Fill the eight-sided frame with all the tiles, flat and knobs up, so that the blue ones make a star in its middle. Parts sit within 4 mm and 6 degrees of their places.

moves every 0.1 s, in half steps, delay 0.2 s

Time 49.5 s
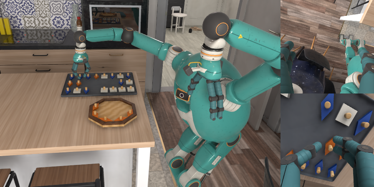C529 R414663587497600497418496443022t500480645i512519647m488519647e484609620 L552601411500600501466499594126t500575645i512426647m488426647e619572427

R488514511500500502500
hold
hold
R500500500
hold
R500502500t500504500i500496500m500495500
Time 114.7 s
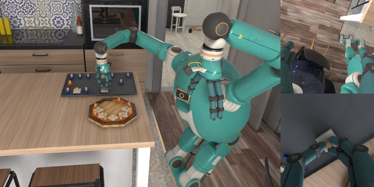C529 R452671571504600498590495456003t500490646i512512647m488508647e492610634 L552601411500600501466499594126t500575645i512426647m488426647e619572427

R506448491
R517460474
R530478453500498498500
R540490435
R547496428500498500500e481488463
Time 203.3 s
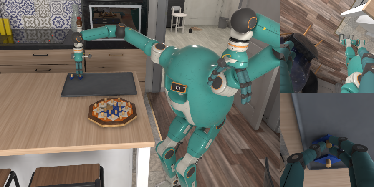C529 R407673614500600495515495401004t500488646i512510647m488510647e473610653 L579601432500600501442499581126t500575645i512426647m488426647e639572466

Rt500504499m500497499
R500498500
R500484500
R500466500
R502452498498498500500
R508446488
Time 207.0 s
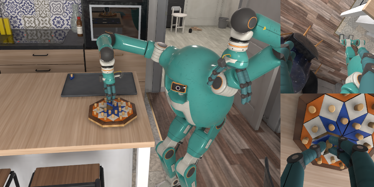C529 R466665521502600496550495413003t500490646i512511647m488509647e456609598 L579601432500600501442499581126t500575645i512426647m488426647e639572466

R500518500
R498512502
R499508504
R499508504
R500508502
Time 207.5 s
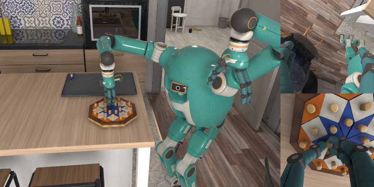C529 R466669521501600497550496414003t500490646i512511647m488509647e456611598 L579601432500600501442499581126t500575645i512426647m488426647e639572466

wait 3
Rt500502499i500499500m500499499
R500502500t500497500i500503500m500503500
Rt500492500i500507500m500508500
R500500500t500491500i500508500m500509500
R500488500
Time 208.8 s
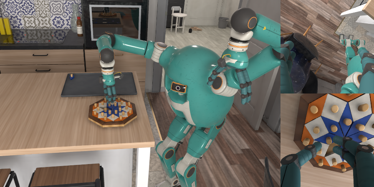C529 R465663522501600496550496414022t500480646i512519647m488519647e456608599 L579601432500600501442499581126t500575645i512426647m488426647e639572466

R451494563500508498500e501502567
R441496575500510500500e505502577
R437502582500512500500e509502578
R436502580500512500500e512502573
R438500579500512500500e516502570
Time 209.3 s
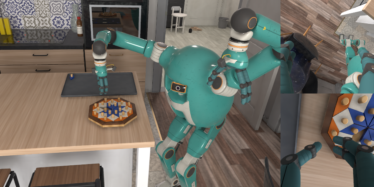C529 R451661540502600496542496409022t500480646i512519647m488519647e458607617 L579601432500600501442499581126t500575645i512426647m488426647e639572466

R438500579500512500500e516504562
R436500580500512500500e519498555
R436500580500512500500
R438500579500510500500
R436498580500510502500
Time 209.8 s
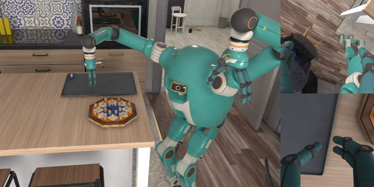C529 R434661562502600495531495405022t500480646i512519647m488519647e463608634 L579601432500600501442499581126t500575645i512426647m488426647e639572466

R436500580500512502500
R438500579500512500500
R438500579502512500500
R436500580502512500500
R436502580500512500500
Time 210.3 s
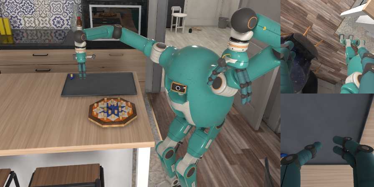C529 R416661585501600495521495402022t500480646i512519647m488519647e467609643 L579601432500600501442499581126t500575645i512426647m488426647e639572466

R438502579500512500500
R440506577500510502500e497500496
R444510570500510502500
R454516556500508502500
R465524541500506500500
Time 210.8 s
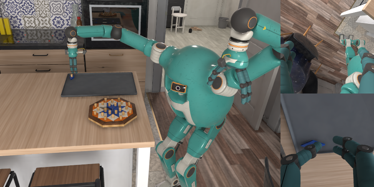C529 R399662607501600495510495401022t500480646i512519647m488519647e466610642 L579601432500600501442499581126t500575645i512426647m488426647e639572466

R478520525500504500500
R490514512
hold
R500502500
hold
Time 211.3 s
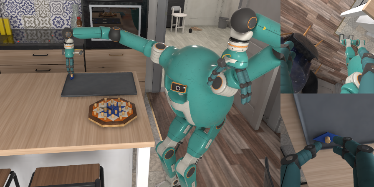C529 R394666613501600495507494400022t500480646i512519647m488519647e465612641 L579601432500600501442499581126t500575645i512426647m488426647e639572466

hold
R500510500t500505500i500495500m500495500
R502520500500502500500t500506500
R502524500t500506500i500495500m500494500
R500522498t500506500i500495500m500494500
R500518500t500506500i500495500m500494500
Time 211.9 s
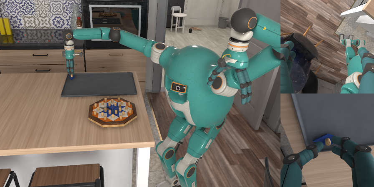C529 R394670613501600495507495400012t500485646i512515647m488514647e465613641 L579601432500600501442499581126t500575645i512426647m488426647e639572466

R500512500t500506500i500495500m500494500
Rt500500499i500494500m500499500
Rt500503499i500498499m500497499
Rt500503498
Rt500505499i500499499m500497499
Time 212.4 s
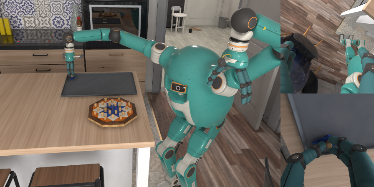C529 R394673613501600495507495400004t500489646i512510647m488510647e465614641 L579601432500600501442499581126t500575645i512426647m488426647e639572466

R500498500i500498499
R500484500
R500468498
R501452496500498502500
R508446490500496502500
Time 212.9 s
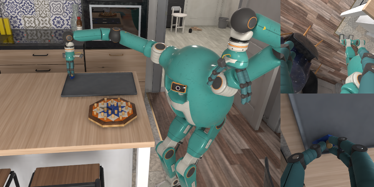C529 R394669613501600495507494400003t500490646i512510647m488510647e465613641 L579601432500600501442499581126t500575645i512426647m488426647e639572466

R522460469500490500500
R537478448502480500500
R547490430502474500500e504484501
R556498420500472498500
R559500415498470498500
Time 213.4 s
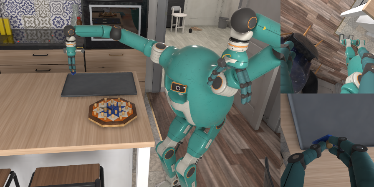C529 R402660602500600496520496402003t500490646i512510647m488510647e466609642 L579601432500600501442499581126t500575645i512426647m488426647e639572466

R559500415500468500500
R558500413500468500500
R558500413500470498500
R559500415498470498500
R557500415498468500500
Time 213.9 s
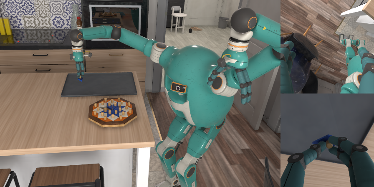C529 R418660578502600496548495412003t500490646i512510647m488510647e464609638 L579601432500600501442499581126t500575645i512426647m488426647e639572466

R557500415500468500500e483494456
R559500415500470498500
R559500415500470498500
R559500415500470500500
R559500415500470500500
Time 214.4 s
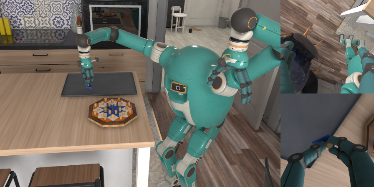C529 R434660554504600496572495431003t500490646i512510647m488510647e459609626 L579601432500600501442499581126t500575645i512426647m488426647e639572466

R559500415500468498500e488496431
R556500414498468498500
R557500415498470500500
R555502418500472500500
R552504424500472500500
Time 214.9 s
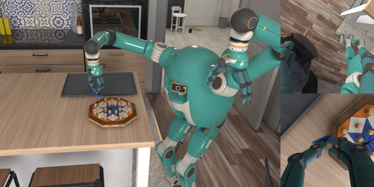C529 R451660530505600497589495455003t500490646i512510647m488510647e456609606 L579601432500600501442499581126t500575645i512426647m488426647e639572466

R543506439498476500500e505498440
R532506453498484500500
R517506472500490498500
R508508488
hold
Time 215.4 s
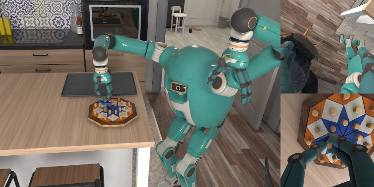C529 R461662515505600498596494473003t500490646i512510647m488510647e457610591 L579601432500600501442499581126t500575645i512426647m488426647e639572466

hold
R500500500
hold
R500502500500500502500
R500508500
R498514498500500502500
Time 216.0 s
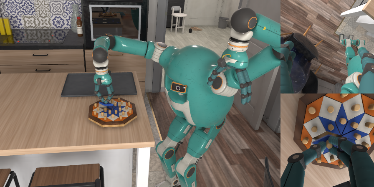C529 R461663515505600498596495473003t500490646i512510647m488510647e457610590 L579601432500600501442499581126t500575645i512426647m488426647e639572466

R498520498501500504500
R500522500
R500520500
R498516500
R500512500
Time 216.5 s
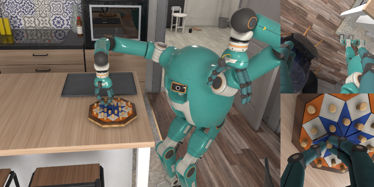C529 R461668515503600499596497473003t500490646i512510647m488510647e456612590 L579601432500600501442499581126t500575645i512426647m488426647e639572466

R500508500
R500508500
R500508500
hold
hold
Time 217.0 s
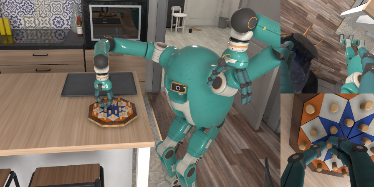C529 R461670515503600499596497473003t500490646i512510647m488510647e456613590 L579601432500600501442499581126t500575645i512426647m488426647e639572466

hold
R500502500t500500499i500500499m500500499
Rt500494499i500505499m500505499
R500500500t500490500i500508500m500509500
R500492500t500491500i500508501m500509500
R500480500
R500462500
R505448503i500501500m500501500
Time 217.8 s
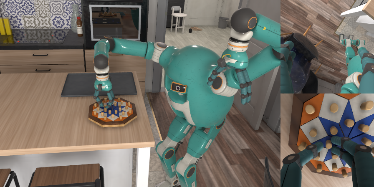C529 R461669515503600499596497473020t500481646i512518647m488518647e456613590 L579601432500600501442499581126t500575645i512426647m488426647e639572466

R514436511e506464509
R524426520e508460511
R532420526e508462521
R537418532e510460518
R539420533502500498500e511462522
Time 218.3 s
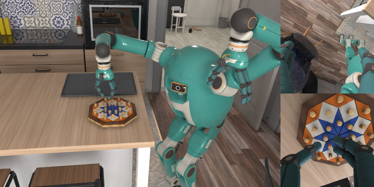C529 R465652518503600499596497473022t500480646i512519647m488519647e458604593 L579601432500600501442499581126t500575645i512426647m488426647e639572466

R536424530e511464516
R529436525500498498500e511470512
R522442518
R513460512
R507474505
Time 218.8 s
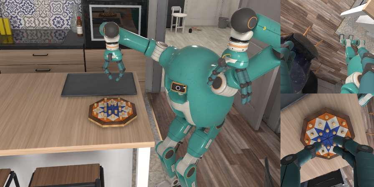C529 R474632525504600498596496474022t500480646i512519647m488519647e461594598 L579601432500600501442499581126t500575645i512426647m488426647e639572466

R502488500
hold
hold
hold
Rt500492500i500508500m500508500
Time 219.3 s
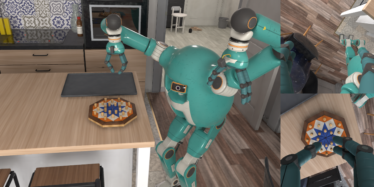C529 R476627526504600498596495474022t500480646i512519647m488519647e462593597 L579601432500600501442499581126t500575645i512426647m488426647e639572466

Rt500484500i500517500m500516500
Rt500477500i500524500m500523500
Rt500474500i500527500m500527500
Rt500478500i500522500m500523500
Ri500514499
hold
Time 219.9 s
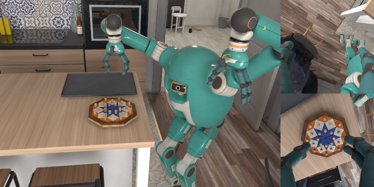C529 R475627526504600498596495474082t500450646i512549648m488549647e462593597 L579601432500600501442499581126t500575645i512426647m488426647e639572466

hold
hold
hold
hold
hold
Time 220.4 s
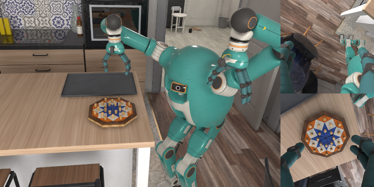C529 R475627526504600498596495474094t500444646i512555647m488555647e462593597 L579601432500600501442499581126t500575645i512426647m488426647e639572466

hold
hold
hold
hold
hold
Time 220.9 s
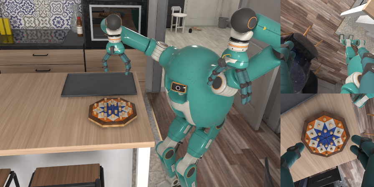C529 R475627526504600498596495474094t500444646i512556647m488555647e462593597 L579601432500600501442499581126t500575645i512426647m488426647e639572466

done
